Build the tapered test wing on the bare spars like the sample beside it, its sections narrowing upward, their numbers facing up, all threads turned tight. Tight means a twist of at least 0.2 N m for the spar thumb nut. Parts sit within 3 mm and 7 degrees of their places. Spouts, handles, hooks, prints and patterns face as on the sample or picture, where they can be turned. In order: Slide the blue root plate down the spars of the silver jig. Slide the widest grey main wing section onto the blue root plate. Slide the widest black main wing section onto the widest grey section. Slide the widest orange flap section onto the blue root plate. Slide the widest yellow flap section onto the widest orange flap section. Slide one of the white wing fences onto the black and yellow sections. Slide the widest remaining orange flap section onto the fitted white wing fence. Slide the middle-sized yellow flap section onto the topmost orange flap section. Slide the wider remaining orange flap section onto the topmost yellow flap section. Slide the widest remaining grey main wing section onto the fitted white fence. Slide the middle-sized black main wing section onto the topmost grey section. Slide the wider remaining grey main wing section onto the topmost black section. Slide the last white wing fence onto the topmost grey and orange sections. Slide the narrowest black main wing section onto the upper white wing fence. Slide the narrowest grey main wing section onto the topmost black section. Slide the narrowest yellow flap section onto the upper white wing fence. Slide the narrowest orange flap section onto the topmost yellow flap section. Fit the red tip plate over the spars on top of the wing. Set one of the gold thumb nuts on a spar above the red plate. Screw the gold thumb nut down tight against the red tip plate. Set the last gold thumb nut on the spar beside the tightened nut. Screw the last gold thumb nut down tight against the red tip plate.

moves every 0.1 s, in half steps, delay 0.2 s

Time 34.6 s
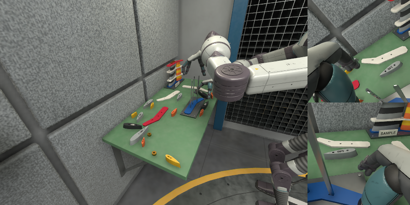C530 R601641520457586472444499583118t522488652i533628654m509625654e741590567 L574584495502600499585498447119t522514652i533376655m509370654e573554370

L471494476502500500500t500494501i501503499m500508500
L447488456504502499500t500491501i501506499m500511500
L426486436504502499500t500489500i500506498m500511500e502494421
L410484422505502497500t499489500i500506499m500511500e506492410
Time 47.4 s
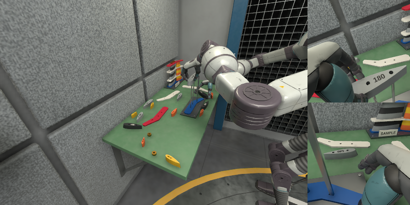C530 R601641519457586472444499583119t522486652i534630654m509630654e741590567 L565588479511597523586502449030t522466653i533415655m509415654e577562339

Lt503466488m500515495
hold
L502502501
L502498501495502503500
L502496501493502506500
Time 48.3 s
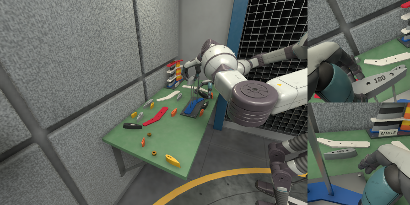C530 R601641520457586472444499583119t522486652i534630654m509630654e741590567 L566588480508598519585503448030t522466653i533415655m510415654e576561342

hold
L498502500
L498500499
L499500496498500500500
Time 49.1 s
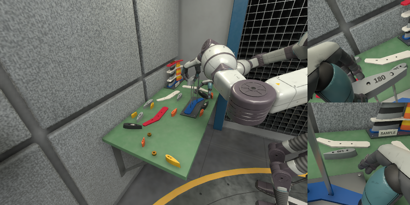C530 R601641520457586472444499583119t522486652i534630654m509630654e741590567 L565589480508598517585502448030t522466653i533415655m510415654e576561343

L502498500
hold
hold
hold
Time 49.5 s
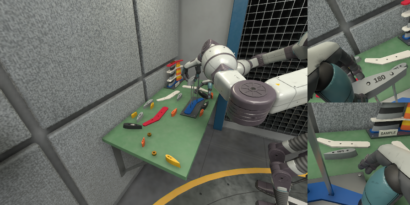C530 R601641520457586472444499583119t522486652i534630654m509630654e741590567 L566589480508598517585503448030t522466653i533415655m510415654e576561342

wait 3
L501506498
L501522498
L502548500
L502570500
L502582500
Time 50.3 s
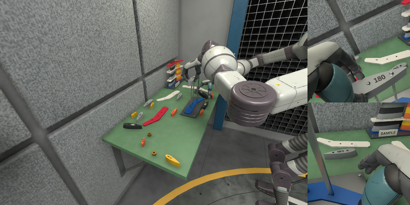C530 R601641520457586472444499583119t522486652i534630654m509630654e741590567 L566591480507598518585503448030t522466653i533415655m510415654e577562342

L500584500e510534489
L502584500e510532489
L502582500e511534493
L500582500e511534495
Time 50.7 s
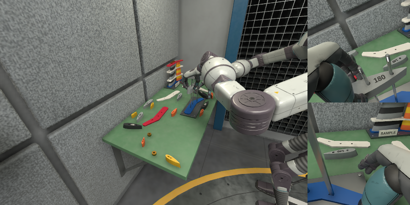C530 R601641519457586472444499583119t522486652i534630654m509630654e741590567 L566606480508598518585503448030t522466653i533415655m510415654e578570341

L500582500e511534495
L502582500e512536497
L502580500e512534497
L500568500e510530499
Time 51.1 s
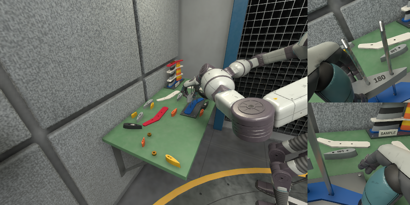C530 R601641520457586472444499583119t522486652i534630654m509630654e741590567 L566624480508598518585502448030t522466653i533415655m510415654e581577340

L500556500e508524500
L502540500
L502528500
L500516500
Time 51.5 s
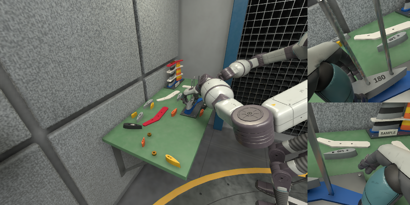C530 R601641520457586472444499583119t522486652i534630654m509630654e741590567 L566639480508598518585502448030t522466653i533415655m510415654e583583339

L500508500t503474492i498515496m499512496
Lt501491498i499505499m500504499
Lt500501500i500499500m500499500
hold
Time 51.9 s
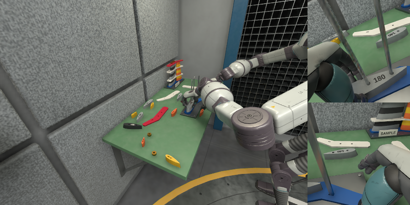C530 R601641520457586472444499583119t522486652i534630654m509630654e741590567 L566643480508598518585503448030t522466653i533415655m510415654e584585339

Li500499500m500499500
Lt500500499
Lt500502500i500497500m500497500
Lt500507500i500494500m500494500
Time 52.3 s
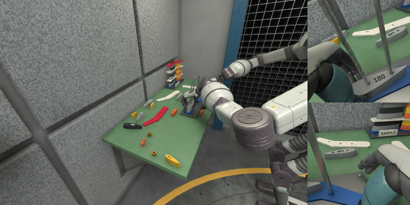C530 R601641520457586472444499583119t522486652i534630654m509630654e741590567 L566643480508598518585503448035t522468653i533413655m510413655e584585339

hold
Li500498500m500498500
Lt500501500i500502500m499501500
hold
hold
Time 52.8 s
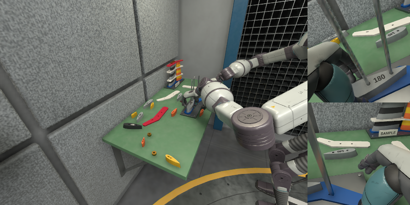C530 R601641520457586472444499583119t522486652i534630654m509630654e741590567 L566643480508598517585503448047t522475653i533408655m510408655e584585339

R501486506 L497488495t500501500i500499500m500499500
R503468514501498498500 L495470487
R505438528505492495500 L494440477
R506412540506486490500e510434524 L498416469e492454469
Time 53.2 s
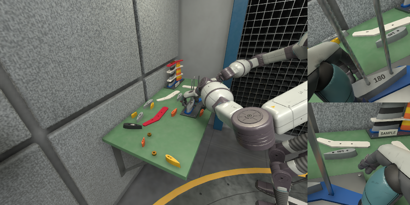C530 R601640520457586472444499583119t522486652i534630654m509630654e741589567 L566642479508598517585502448045t522475653i533410655m509409655e584585339

R507392550509482487500e509418529 L512396468e492446469
R508384554511480485500e508418525 L527390468e493448471
R509384558513478484500e507424521 L536390470e492450477
R507386560514476484500e504428517 L539390474500498498500e492452484
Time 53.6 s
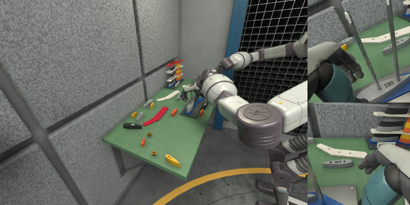C530 R603623528465590473437499578119t522486652i534630654m509630654e743577572 L566625474507598518585503448047t522475653i533409655m509408655e582576333

R504390565515476486500e501436512 L543392476500490498500e491456496
R501392570515476486500e496442509 L551398481501482498500e488460509
R502396574515474486500e494448508 L573418494501478498500e482472536
R505400575517476487500e493452506 L594450511500476498500e478488568
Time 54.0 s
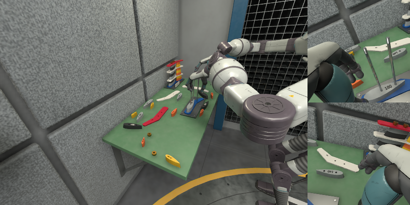C530 R605598541480595478425499566119t522486652i534630654m509630654e744561575 L574602467507598519587503451047t522475653i533409655m509408655e581566329

R513398573518476489500e497454505 L599496532500474498500e477510597
R523396566518476489500e503454503 L595538548501472496500e484534616
R539400556518478489500e513458503 L588570554501472496500e495558623
R551394545517482494500e523458502 L578578556501472498500e503562625
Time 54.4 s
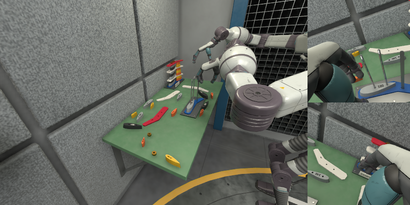C530 R607576557492599487414500551119t522486652i534630654m509630654e743550577 L592590469504598522594503467047t522475653i533409655m509408655e577563341

R562398534511486495500e533462500 L573584560502472500500e503534625
R567400528507490496500e535466499 L566582566502472500500e500486628
R557418520e529472499 L556578574502472500500e499452634
R541446516 L544578584501472498500e507440639
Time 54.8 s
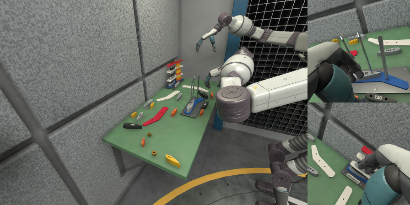C530 R618554568499600498407500538119t522486652i534630654m509630654e748542577 L608606481502597524599501488047t522475653i533409655m509408655e577574367

R521470511 L527572590501472498500e520466633
R510484506 L510564596502474500500e532510618
L495558602504476499500e540536601
R500496500 L482546606504478499500e544534590
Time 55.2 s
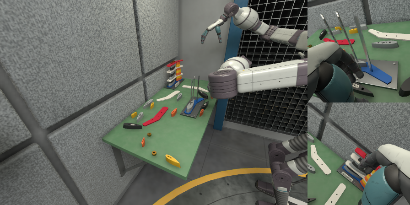C530 R628540571499600500407500536119t522486652i534630654m509630654e753537577 L618622498497597526600501510047t522475653i533409655m509408655e578565396

L477538597502482501500e540526576
L480534584502490501500e534520561
L483526564e526512543
L487518547502498500500e518508528
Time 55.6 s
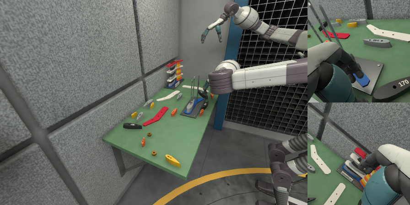C530 R628540571500600500407500536119t522486652i534630654m509630654e753537577 L615634520493596526597500526047t522475653i533409655m509408655e587571416

L492510527
L495504512
L497500505
hold
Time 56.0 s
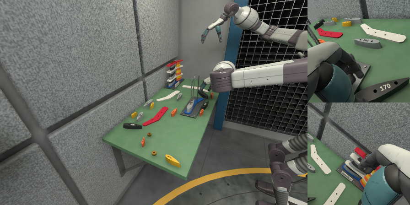C530 R628540572500600500407500536119t522486652i534630654m509630654e753537577 L613638531492596526596500528047t522475653i533409655m509408655e592573424

hold
hold
L498510507500502500500
L497520513
L499536513502502500500
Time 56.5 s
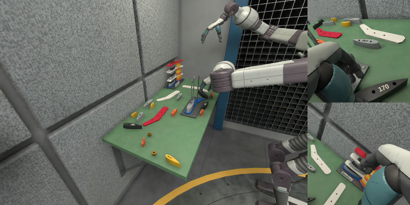C530 R628540571500600500407500536119t522486652i534630654m509630654e753537577 L612638532492596526596500528047t522475653i533409655m509408655e592573424

L498546509e509520504
L499544504e507516502
L498530500t500499501i500503500m500502500
L500520500t500495501i500506500m500505500
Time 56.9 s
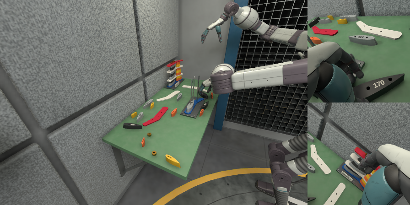C530 R628540572500600500407500536119t522486652i534630654m509630654e753537577 L612645534493596527596500527047t522475653i533409655m509408655e594577425

L500510500t500495500m500505500
Li500503499m500502499
Lt501487497i500507498m500506498
Lt500497500i500502500m500503500
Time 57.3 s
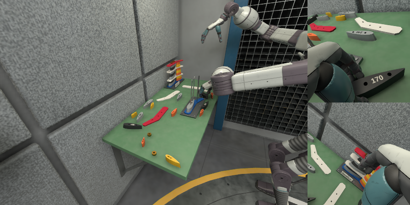C530 R628540571500600500407500536119t522486652i534630654m509630654e753537577 L612650535493596527596500527039t522472654i533413655m509412655e595579425

Lt499502501i500498501m500504501
Lt500495499i499502500m500501500
Lt502479494i499509497m500507497
Lt504465488i498516495m499513494
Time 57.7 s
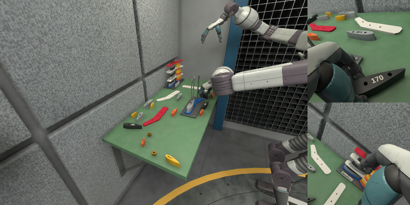C530 R628540571500600500407500536119t522486652i534630654m509630654e753537577 L612650535493596527596500527034t522469653i534415655m509415654e595579425

Lt504466488i498516495m499515494
Lt503466488i498518495m499516494
hold
hold
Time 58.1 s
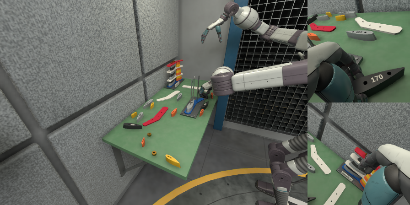C530 R628540571500600500407500536119t522486652i534630654m509630654e753537577 L612650535493596527596500527029t522465652i533416654m509416654e595579425

hold
L500486500
L500466500
L500436498500504500500e485462498
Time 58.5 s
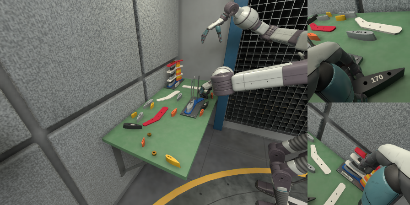C530 R628540571500600500407500536119t522486652i534630654m509630654e753537577 L612650535493596527596500527029t521465653i533416654m509416654e595579425

L497410497500510500500e477446491
L489392490500514500500e469436477
L481388484498518500500e464432466
L476386479498522500500e462430456
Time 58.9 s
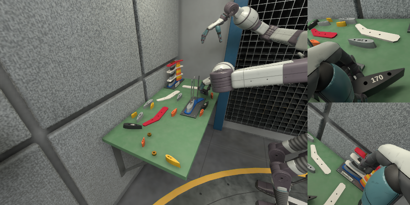C530 R628540572500600499407500536119t522486652i534630654m509630654e753537577 L612638534494596528597500523029t521465653i533416654m509416654e592572424

L476386479500524500500e465432451
L475384475500524500500e465430445
L475386473500526498500e468430440
L471392466500526498500e470436431
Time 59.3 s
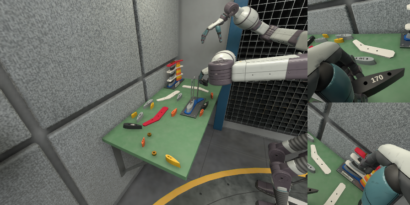C530 R628540571500600499407500536119t522486652i534630654m509630654e753537577 L607613530497596528600501508029t521465653i533416654m509416654e584558415

L464396456500526500500e471442419
L457410439500526500500e473454404
L452426426500526500500e475466387
L446450411500526498500e476484368
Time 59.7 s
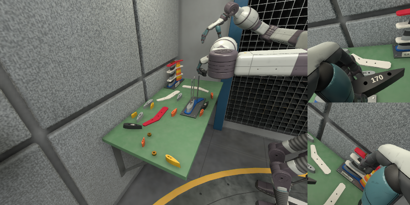C530 R628540572500600499407500536119t522486652i534630654m509630654e753537577 L601590523503596527599500489029t521465653i533416654m509416654e577543401

R500502498 L440476402500526498500e484496357
L432488404500524500500e492504357
L423488410500522500500e502502363
L424500420500520498500e507514383
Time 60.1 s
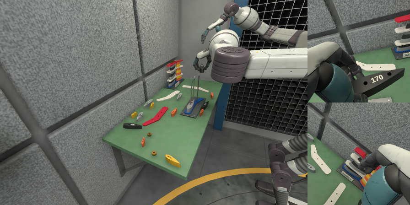C530 R628540571500600499407500536119t522486652i534630654m509630654e753537577 L590579505508596526595500469029t521465653i533416654m509416654e573539373

L425496435500518500500e511508398
L437504448500514500500e512508425
L448500460500510500500
L466512472500508498500
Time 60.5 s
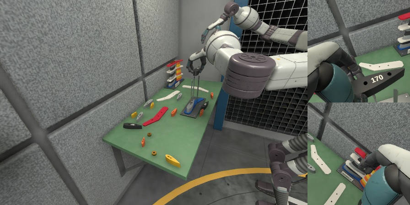C530 R628540571500600500407500536119t522486652i534630654m509630654e753537577 L574578487512596524589500455029t521465653i533416654m509416654e574541348

L480512485
L490510494500502500500
L498508499
Lt505466488m499516494
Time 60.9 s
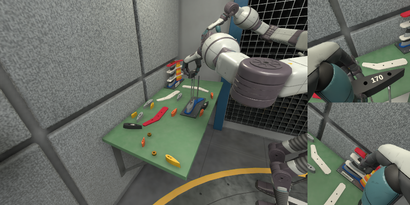C530 R628540571500600500407500536119t522486652i534630654m509630654e753537577 L566579481514596524586500449029t521465653i533416654m509416654e576542339

hold
hold
L500502502502500500500
L500506502504500499500
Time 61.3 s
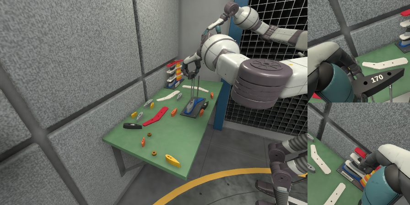C530 R628540571500600500407500536119t522486652i534630654m509630654e753537577 L566580480514596523586500449029t522465653i533416654m509416654e576543338

L500508500504498499500
L500510500
L500510500
L502510500
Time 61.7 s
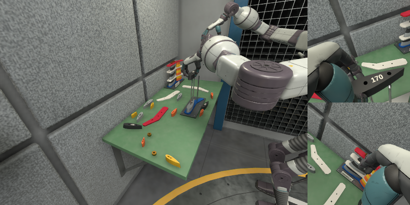C530 R628540571500600500407500536119t522486652i534630654m509630654e753537577 L566581481514596525586500449029t522465653i533416654m508416654e576544338

L500510500
L500510500
L500510500
L500510500
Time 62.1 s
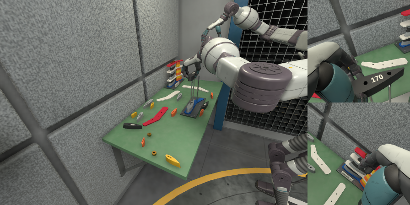C530 R628540571500600500407500536119t522486652i534630654m509630654e753537577 L566583481514596525586501450029t522465653i533416654m508416654e576545337

L500510500
L500512500
L500512500
L500498502
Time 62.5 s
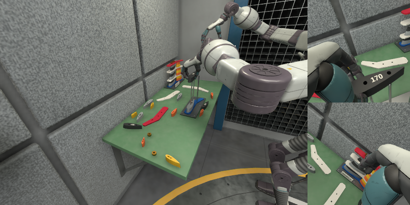C530 R628540571500600500407500536119t522486652i534630654m509630654e753537577 L566585481514596526586501450029t522465653i533416654m508416654e576546337

hold
hold
hold
hold
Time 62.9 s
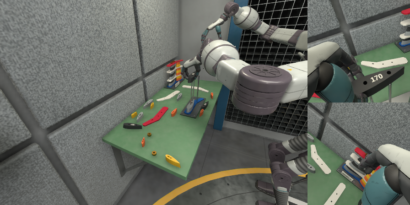C530 R628540571500600500407500536119t522486652i534630654m509630654e753537577 L566586481514595526586501450029t522465653i533416654m508416654e576547337

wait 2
L502500501497502503500
L502498501495504503500
L502498501493504506500
L500500502493502506500
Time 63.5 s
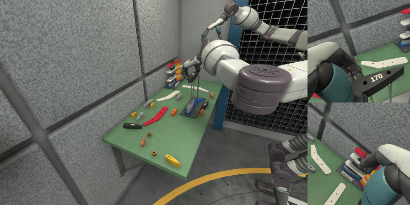C530 R628540571500600500407500536119t522486652i534630654m509630654e753537577 L566586481514596525586501449029t522465653i533416654m508416654e576546337

hold
L500502500t503466487
L500506498
L500508498
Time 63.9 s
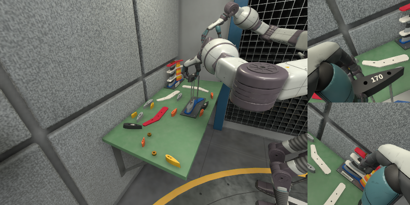C530 R628540572500600500407500536119t522486652i534630654m509630654e753537577 L566586481511597521585501448029t522465653i533416654m508416654e575545339

L500510500
L500510500
L500512500
L500510500
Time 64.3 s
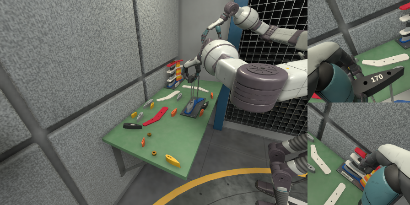C530 R628540571500600500407500536119t522486652i534630654m509630654e753537577 L566587481511597521585501448029t522465653i533416654m508416654e576546339

L500510500
L500508500
hold
hold
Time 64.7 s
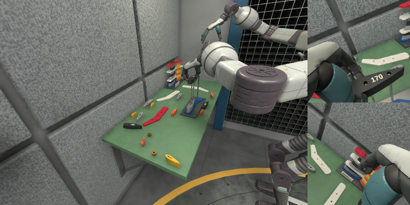C530 R628540571500600500407500536119t522486652i534630654m509630654e753537577 L566590481511597521585501448029t522465653i533416654m508416654e576548339

hold
L500510500
L500522500
L500544500e501514498
L500562500e502520500
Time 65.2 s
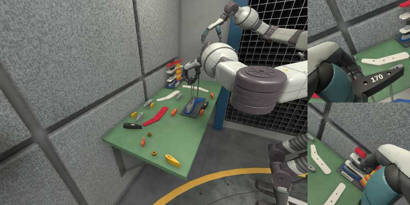C530 R628540571500600500407500536119t522486652i534630654m509630654e753537577 L566591481511597521585502448029t522465653i533416654m508416654e576548339

L500570500
L500570500
L500570500t503467488m500517493
L500570500e504530501
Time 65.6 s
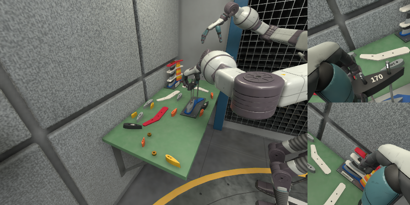C530 R628540571500600500407500536119t522486652i534630654m509630654e753537577 L566603481511597521585501448029t522465653i533416654m508416654e576553339

L500568500e504528501
L500568500e504530501
L502572500e505534503
L500568500e505532503
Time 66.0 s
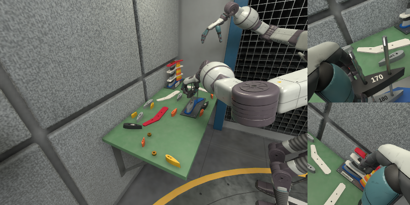C530 R628540571500600500407500536119t522486652i534630654m509630654e753537577 L566618481511597521585501448029t522465653i533416654m509416654e577560339

L500558500e505526503
L500546500
L500532500
L502524500
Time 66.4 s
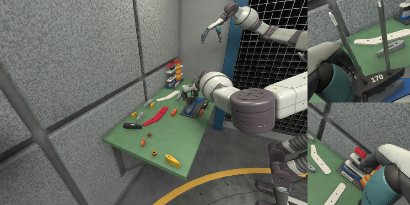C530 R628540571500600500407500536119t522486652i534630654m509630654e753537577 L566632481512597521585501448029t522465653i533416654m510416654e578567339

L500514500
L500508500t502474492i499513497m499513495
Lt500491498i500504499m500505498
Lt500501500i500499500m500499500
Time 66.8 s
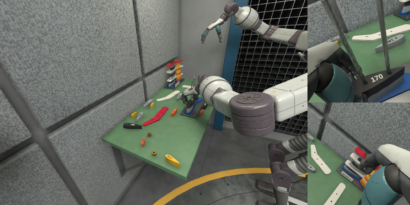C530 R628540571500600500407500536119t522486652i534630654m509630654e753537577 L566638481511597521585501448029t522465653i533416654m510416654e579570340

hold
Lt500501500i499499500
Lm500499500
Lt500502500i500497500m500497500
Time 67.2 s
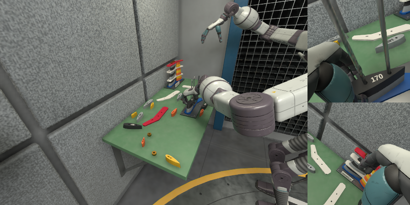C530 R628540571500600500407500536119t522486652i534630654m509630654e753537577 L566638481511597521585501448033t522467653i534415654m510414654e579570340

Lt500508500i500493500m500493500
Lt499509500i500493500
Lt499505500i500496500m500497500
Li500501500m499501500
